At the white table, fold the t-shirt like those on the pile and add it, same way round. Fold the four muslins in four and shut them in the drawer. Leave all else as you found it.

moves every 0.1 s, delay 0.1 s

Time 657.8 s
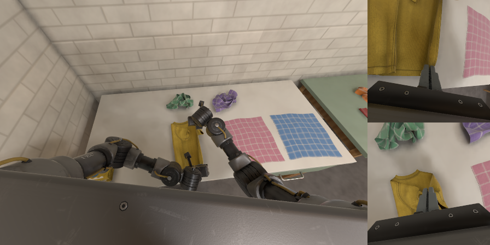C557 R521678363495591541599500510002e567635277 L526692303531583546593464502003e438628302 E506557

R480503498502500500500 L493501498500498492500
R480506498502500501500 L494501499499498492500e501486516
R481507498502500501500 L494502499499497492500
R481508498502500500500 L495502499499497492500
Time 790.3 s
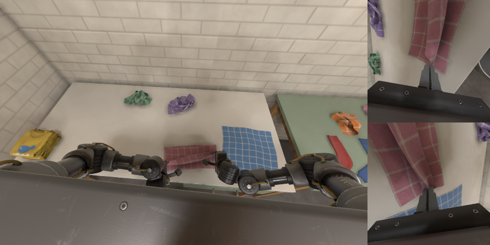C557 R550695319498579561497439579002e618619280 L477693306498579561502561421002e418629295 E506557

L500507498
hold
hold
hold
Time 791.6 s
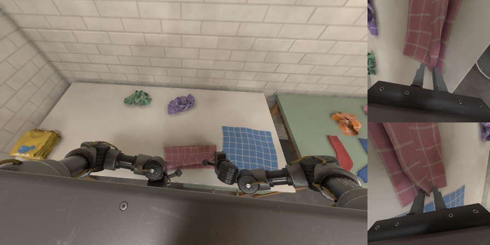C557 R550696319498582557497443582022e620620275 L477696305498582556503557418022e417629294 E506557

R501501496490500500500 L500501497491500500500
R501501495492500500500 L500501497492500500500
R500501494491499500500e489518474 L501502495491500499500
R499501492489499500500 L502502495489501499500
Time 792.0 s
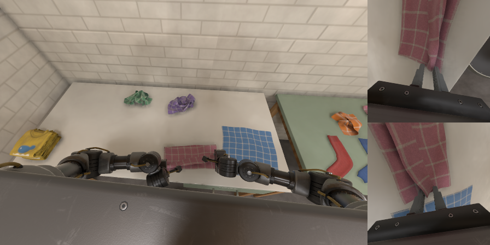C557 R550697317499589546497454589022e619627263 L478696304498589545504545411022e412633285 E506557

R501502490488500499500 L502502494488501499500e500523440
R501502488487500499500 L500502493488500499500e513525426
R501502487488500499500e442530472 L500502492489500500500e526522427
R501503488489500499500e432527473 L500502492490500500500e536516436
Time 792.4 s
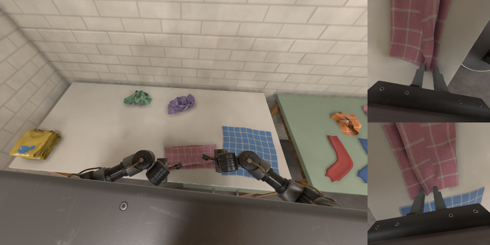C557 R550697313499595532497468595022e607636252 L478697301499595530503530405022e414640264 E506557

R501503489490500499500e415524469 L500503492491499500500e543511445
R501504485490500499500e400517464 L500503491490499500500e549506451
R500504479489500499500e410506470 L499502489490500500500e548502460
R500502477491500498500e443499477 L500500487493500500500e533498473
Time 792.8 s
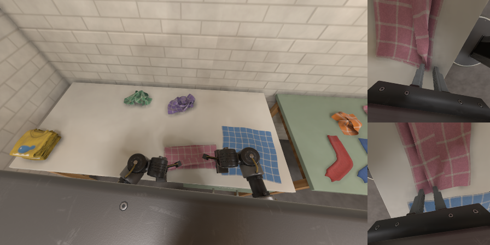C557 R551699306499599515497485599022e565646236 L478699297500599513504513401022e437645235 E506557

R500500481e477497482 L501499489497500501500
R501499486498500499500e492499483 L502499492499500501500
R501498489e495499484 L502498493
R500492492502500500500e496498484 L501492494501500500500
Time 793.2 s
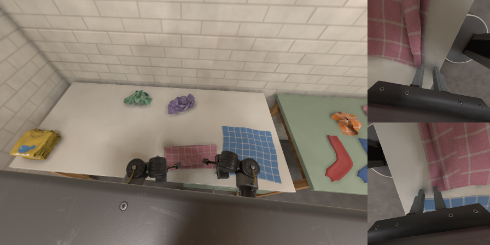C557 R551699299500600508497492600022e558645229 L478699293500600508503508400022e441645231 E506557

R499487495504500500500e497499483 L500487495503500500500
R499484497505500500500e498498483 L500484496505500500500
R501483498505500500500e499498484 L499484498506500500500
R502485500505500500500e501498486 L499485500505500500500
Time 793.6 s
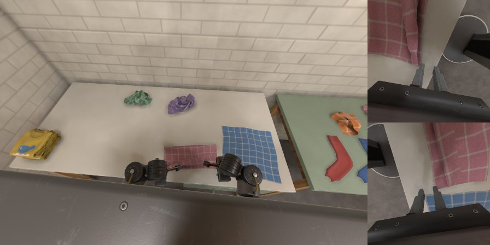C557 R551695297500599512497488599022e557645223 L478695291500599512503512401022e442644227 E506557

R503487500505499500500 L497487501505499500500
R505488501506499500500 L495488502505499500500
R506488501506500500500 L492488502505500500500
R507489501505500500500 L490489503505500501500
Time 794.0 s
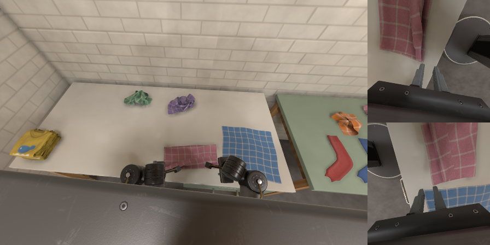C557 R552689297500598520496480598022e557644218 L477689291499598520504520402022e438644225 E506557

R509489502505500500500 L488490504505500501500e479499501
R510490503505500500500 L486490506505500500500e473498503
R511490504505500500500 L484491506505500500500e474498502
R511491504505500500500 L484492506505500500500e479498501
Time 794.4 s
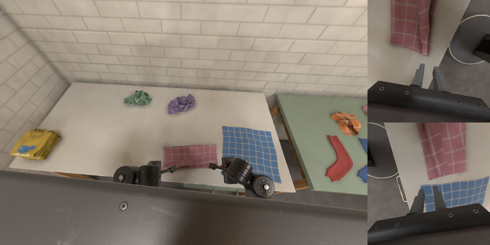C557 R557684298500596528497472596022e557643215 L471684293499596528504528404022e428643225 E506557

R511493504505500500500 L484493507505500500500e483498501
R510494504504500500500 L487494506504500500500e486498502
R508496503 L491496504e489498502
R504498502501500500500 L495498503501500500500e494499501
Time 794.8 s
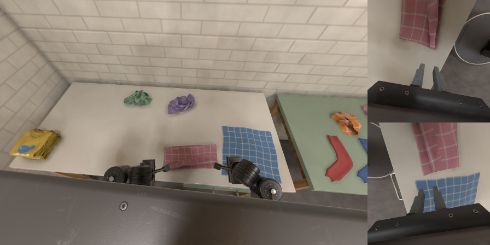C557 R561681299499594534497466594022e555643214 L465681296499594534504534406022e422642225 E506557

Le498500501
hold
hold
R498501505499501500497 L504501503499500500497
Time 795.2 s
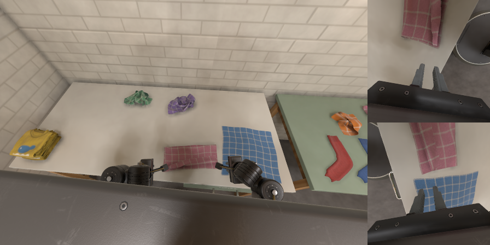C557 R561681300499594534496466594022e556643214 L464681296499594534504534406022e422642226 E506557

R495501510498501500493 L508502508498500500500
R493502516497500500500e494502518 L513503512497500500500
R492504520496500501496e498503521 L516504515496501500490
R491506522495500500500 L518505516495501500500
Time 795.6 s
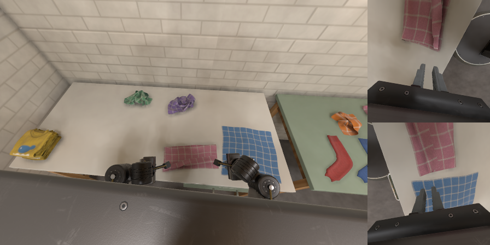C557 R559682305499595531497469595011e555644221 L468682300499595531504531405012e432644227 E506557

R490507522495500500497 L519506517495500500497
R489508522495500500500 L519508516495500500500
R488509521494500500494 L518509515495500500494
R487509520494500500500 L517509514495500500500
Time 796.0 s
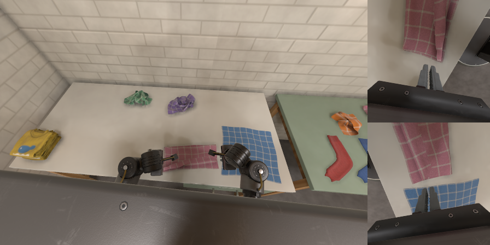C557 R555685314499597524497476597000e557645233 L476685306499597524503524403000e442645235 E506557

R487510519495500500500 L516510513495500500500
R487511518495500500500 L517511512494500500500
R486512518494500500500 L517512512493500500500
R484514518493500500500 L516514512493500500500
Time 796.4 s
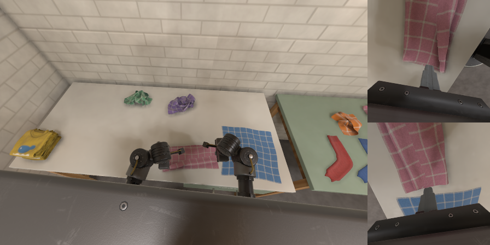C557 R549689322500599516497484599000e559645245 L483690312499599515503516401000e450646244 E506557

R484516517492500500500 L514516511493500500500
R487517512493500500500 L512517507493500500500
R492516507495500500500 L509516503494500499500
R497513500497500500500 L505514498
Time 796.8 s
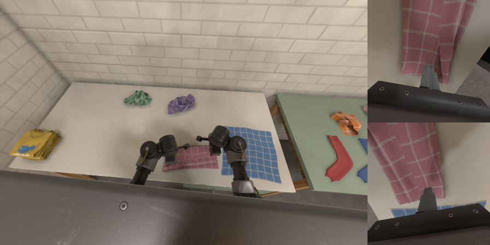C557 R544696327500600505497495600000e562643255 L489696315499600505503505400000e453645252 E506557

R499510495 L502510495
R499506493 L499506494
R500502494 L500502495500500500500
R500500495 L500500495
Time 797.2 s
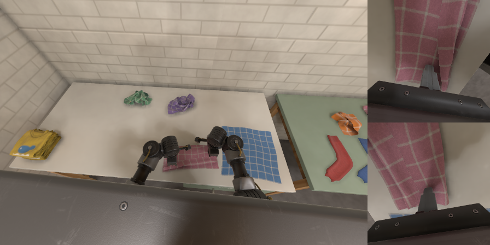C557 R543700326500600504497496600000e564643255 L489700314500600504503504400000e450645252 E506557

R500500493 L500500495
R500500491 L500500494
R500500490 L500500493
R500500490 L500500493
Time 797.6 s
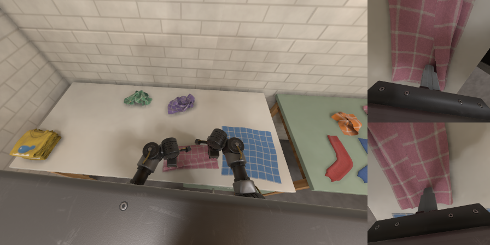C557 R543700323500600504497496600000e563644251 L489700312500600504503504400000e450646250 E506557

R501500491 L500500493
R501500491 L500500493
R500500491 L501500493
R500500490 L501500493
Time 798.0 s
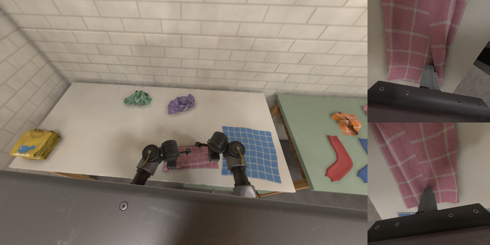C557 R543700319500600504497496600000e563645248 L489700309499600504503504400000e449646248 E506557

R500500490 L500500493
R500500491 L500500493
R500500492 L500500494
R500500493 L500500496
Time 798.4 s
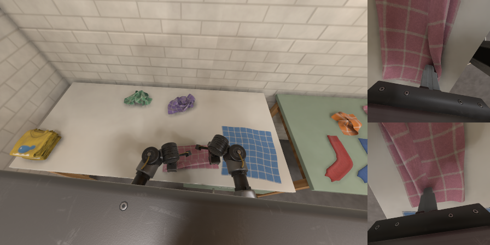C557 R543700315500600504497496600000e562645244 L490700306500600504503504400000e448646246 E506557

R500500496 L500500497
R500500498
hold
hold
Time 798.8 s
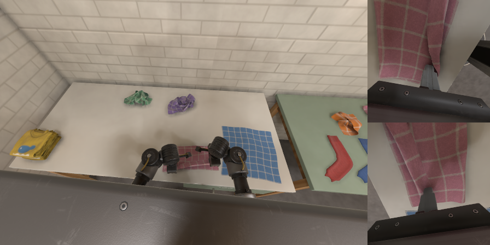C557 R543700314500600504497496600000e562645243 L490700305500600504503504400000e448646245 E506557

hold
R500500498 L502500498
R500500496 L503500497
R500501494 L503500495
R500501493 L504500494
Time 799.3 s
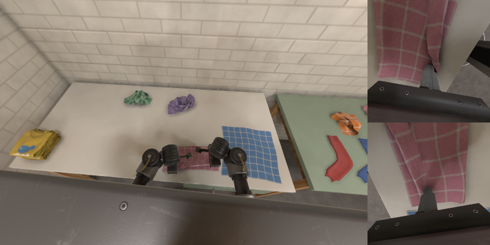C557 R543700312500600504497496600000e562645241 L491700304500600504503504400000e448646245 E506557

R500500492 L505500493
R501500492 L505500493
R501501492 L505500492
R501501492499499501500 L506500493
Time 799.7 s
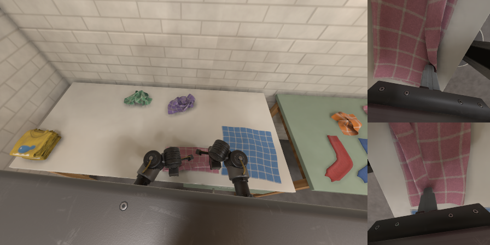C557 R544700309500600504497496600000e562646239 L492700301500600504503504400000e448646244 E506557

R500500493 L506500493
R500500493500500500500 L506500493
R500500493 L506500493
R500500493 L506499494
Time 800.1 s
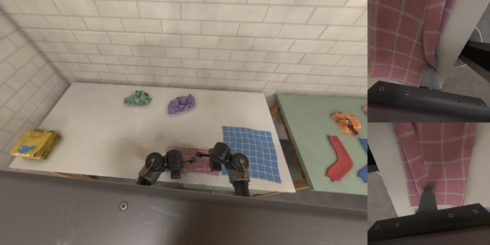C557 R544700306499600503497497600000e561646235 L495700298499600504503504400000e447646243 E506557

R501500493 L506499494
R501500494 L506500494
R500500495 L504500495
R500500497 L503500497
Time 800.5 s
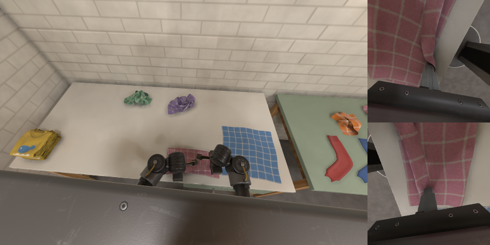C557 R544700304499600503497496600000e561646233 L497700296499600504503504400000e447646243 E506557

hold
hold
hold
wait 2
Le496500499
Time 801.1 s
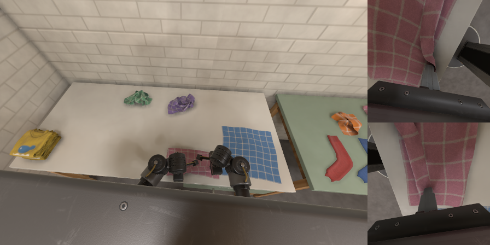C557 R544700303499600503497497600000e561646232 L498700295500600504503504400000e447646243 E506557

Le492501499
Le489501499
Le489500500
Le489500501
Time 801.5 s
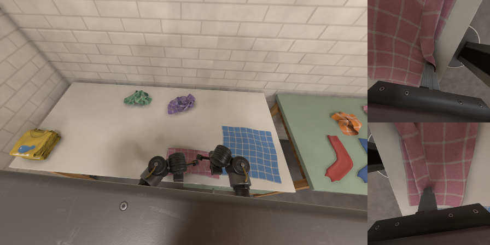C557 R544700303499600503497497600000e560646232 L498700295499600503503503400000e443646243 E506557

L501500500
Re508500495
hold
Re512500493
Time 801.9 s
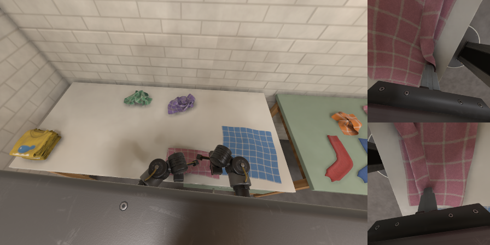C557 R544700303499600503497497600000e563646231 L498700295500600504503504400000e442646243 E506557

hold
R500498499e509500494 L500497500
R500492500 L499491501
R500485500 L499485502
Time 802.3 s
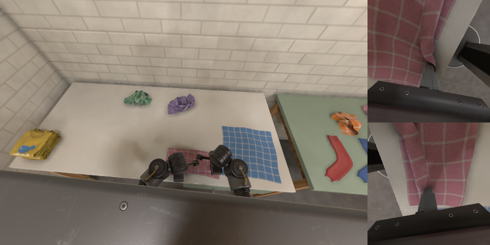C557 R544700303499600503497497600000e565646229 L498699295500600504503504400000e442646242 E506557

R500480501 L499481502500499499500
R500481501501501499510 L497480503500500499510e506500493
R502485501502501499508 L494483504502501500508
R505490501503502499510 L491486505503502501510
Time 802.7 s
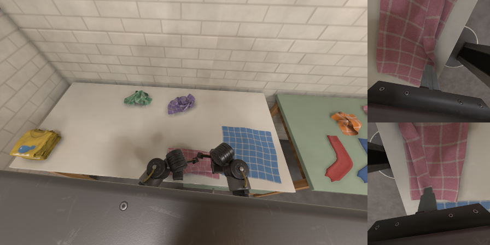C557 R544693304500600504497496600000e561646228 L497693296501600503503503400000e445646240 E506557

R507492500504503500500 L487488506504503500500
R510493499504503500509 L483489507504503500508
R513494497504503500500 L479490507504503500500
R516494497504502500504 L475491508504502500505
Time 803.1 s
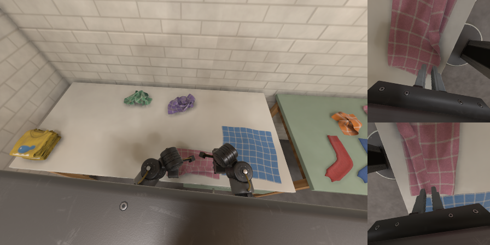C557 R547689303500600509501491600015e562645225 L492687299501600509500509400014e442646238 E506557

R519495496504502500500 L471493509504502500500
R521496495503503500505 L467494510504503500505
R524497494503503499500 L463495510504503500500
R525498494504503499504 L461496511504502500504
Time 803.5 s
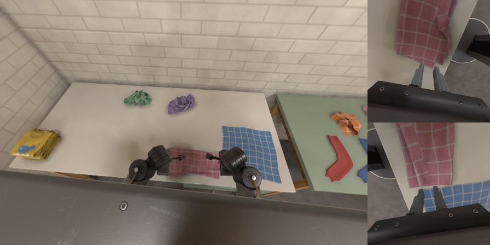C557 R556687302501599515505485599024e563645219 L478684303502599515495515401024e437645231 E506557

R526499494504502500500 L461497511503502500500
R524499494503502500500 L464498510503502501500
R519499495502502500500 L470499508503502501500
R514499497502501499500 L478499506
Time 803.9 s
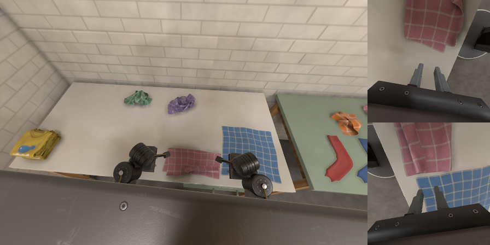C557 R566686299501598519508481598028e561644213 L463683307502598519492519402028e438644225 E506557

R507500498 L488499503
R503500499500500500503 L497500501500500500503
L500500500
hold
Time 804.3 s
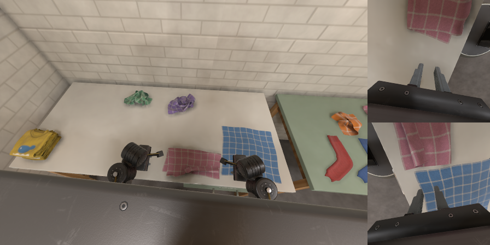C557 R569686298502598521508479597028e561643212 L459682308502598520491520402028e440644224 E506557

hold
hold
hold
hold
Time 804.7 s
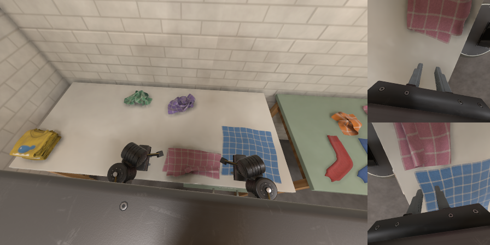C557 R569686298502598521508479597031e561643212 L459682308502598520492520402031e440644224 E506557

R497500500 L504500497
R493500500499500500503 L509500494499500500500
R489501500497500500500 L514501490498500500500
R487502500497500500504 L517502488497500501500
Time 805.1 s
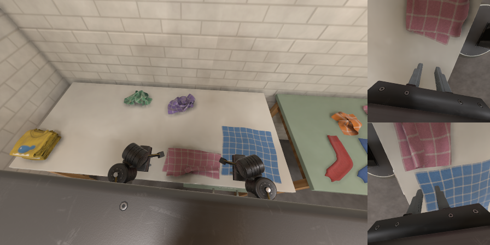C557 R567686298502598520508480598031e562644213 L461682307502598519492519402031e439644224 E506557

R485503501497500500500 L519503486497500501500
R484503501496500500500 L520504486497500500500
R483504501496500501500 L521506486496500500500
R484505500496501501505 L521507487496500500500
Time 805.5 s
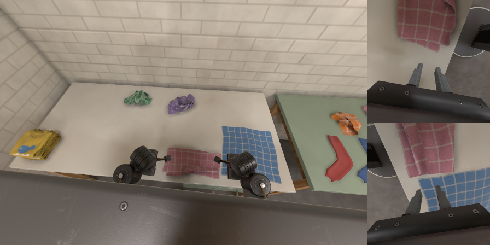C557 R561687299502599515508485598035e564644216 L468684301501599516492516402031e436644225 E506557

R484505501497501500500 L520507488496500500500
R485506501496500500500 L519507489496500500500
R485507500495500501500 L520510489495500500500
R483509501495500501500 L521512490494500500500
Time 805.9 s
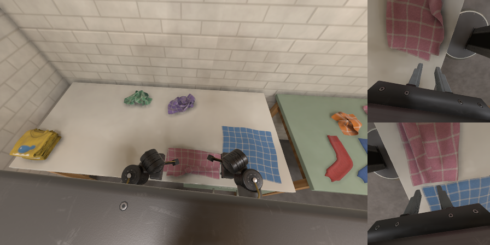C557 R555689299502600510509490599040e565645219 L476687296501599510492510401031e436644227 E506557

R484511501494500501500 L518515491494500500500
R488514500494500501500 L515518493494500500500
R493515500496500501500 L509519496
R497515500 L504519499498501500500
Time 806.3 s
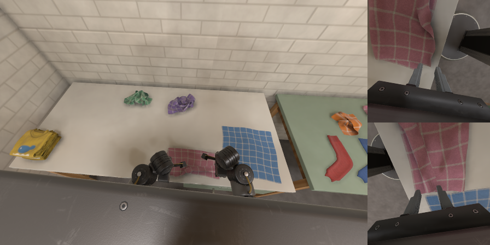C557 R548695299500600501509499600040e562645225 L484694293500600501492501400031e440645230 E506557

R500513500 L500516500
R500511500 L500512500500500500500
R500507500 L499507499
R500502500500500500495 L499503500500500500495
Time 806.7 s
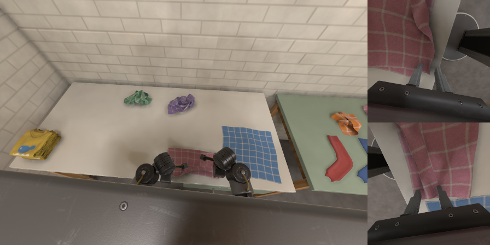C557 R548700299500600500509500600040e565646225 L485700292500600500491500400031e438645233 E506557

hold
R500499502500500500490 L500500500500500500491
R501500503
R501500503500500500495 L500499500500500500496
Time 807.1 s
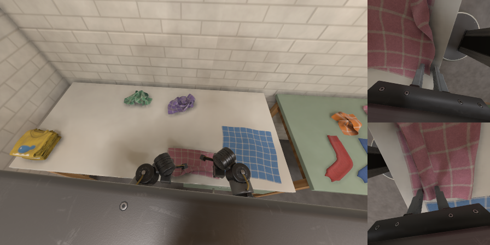C557 R548700300500600500509500600030e565646226 L485700292500600500491500400022e438645233 E506557

R500500503
R500500503500500500492 L500500500500500500496
R500500503
R500500503500500500497 L500500500500500500496
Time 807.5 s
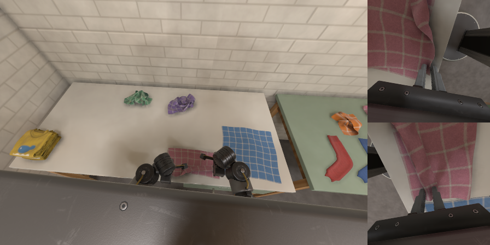C557 R548700301500600500509500600017e565646227 L485700292500600500491500400014e438645233 E506557

R500500503
R500500503500500500493
R500500503500500500493
R500500504500500500495 L500500500500500500495
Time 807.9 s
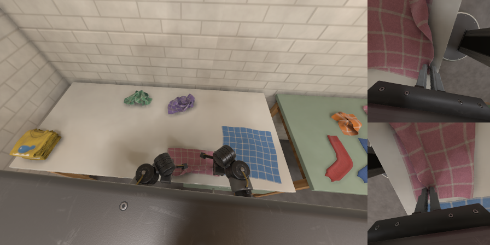C557 R548700302500600500509500600004e565646228 L485700292500600500491500400010e438645233 E506557

R501500505 L500500500500500500495
R501500505
hold
hold
